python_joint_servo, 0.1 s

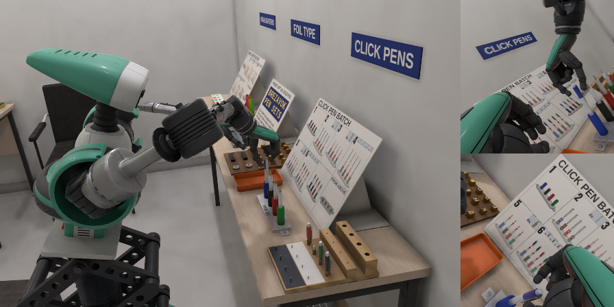R joints 140 24 -111 107 80 -59 72, 540 33 943, 4 0 -100, 96 29 4, 16, tips 15 25 124, 15 69 126, 6 44 74, -10 40 66, -22 39 59. L joints 101 96 -93 130 152 -13 -64, 502 195 939, 44 -52 -74, -56 48 -67, 8, tips 15 -35 125, 21 -58 125, 4 -59 126, -12 -59 122, -28 -61 110. Torso joints 143. Base. Camera 301 -1034 1446, 11 91 -40, 98 -16 -8
right.servo_j([2.438, 0.416, -1.942, 1.866, 1.405, -1.034, 1.250])
right.gripper.move(0.016)
right.move_thumb(0.015, 0.025, 0.124)
right.move_index(0.015, 0.069, 0.126)
right.move_middle(0.006, 0.044, 0.074)
right.move_ring(-0.010, 0.040, 0.066)
right.move_little(-0.022, 0.039, 0.059)
left.servo_j([1.771, 1.679, -1.629, 2.269, 2.660, -0.221, -1.114])
left.gripper.move(0.008)
left.move_thumb(0.015, -0.035, 0.125)
left.move_index(0.021, -0.058, 0.125)
left.move_middle(0.004, -0.059, 0.126)
left.move_ring(-0.012, -0.059, 0.122)
left.move_little(-0.028, -0.061, 0.110)
torso.move(0.143)
base.move(0.000, 0.000, 0.000)

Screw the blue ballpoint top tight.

right.servo_j([2.440, 0.422, -1.942, 1.870, 1.404, -1.035, 1.249])
right.gripper.move(0.010)
right.move_thumb(0.015, 0.029, 0.124)
right.move_index(0.016, 0.063, 0.126)
right.move_ring(-0.010, 0.040, 0.065)
right.move_little(-0.021, 0.039, 0.060)
left.move_index(0.021, -0.058, 0.126)
